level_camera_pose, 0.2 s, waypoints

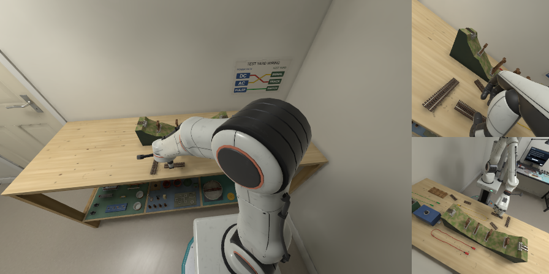R -194 668 464, -1 100 1, -10 -1 99, 23, tips 23 35 156, 24 96 156, 9 61 102, -14 57 91, -30 56 82. Base. Camera 726, 0 72 70, 100 0 0
R452667366499600501490499599023t500500500i500500500m500500500r500500500l500500500 B500500500

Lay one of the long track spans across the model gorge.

R452672365499600500490500599025t500499498i500503501m499501503r500500503l501499502
